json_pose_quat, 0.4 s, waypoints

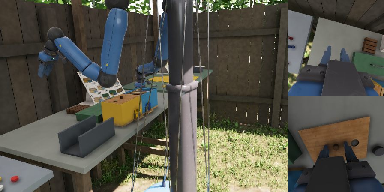R 527 -369 21, 8 3 -100, 25 -97 -1, 50. L 451 433 343, 51 16 -85, 31 -95 0, 32. Base. Camera -750 987 505, 65 -72 -25, -75 -66 -6
{"right": {"position": [0.527, -0.369, 0.021], "rotation": [0.009, -0.991, -0.125, -0.044], "gripper": 0.050}, "left": {"position": [0.451, 0.433, 0.343], "rotation": [0.042, -0.949, -0.149, -0.273], "gripper": 0.032}, "base": [0.000, 0.000, 0.000]}

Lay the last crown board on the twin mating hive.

{"right": {"rotation": [0.005, -0.991, -0.130, -0.042], "gripper": 0.013}, "left": {"position": [0.450, 0.433, 0.342]}}
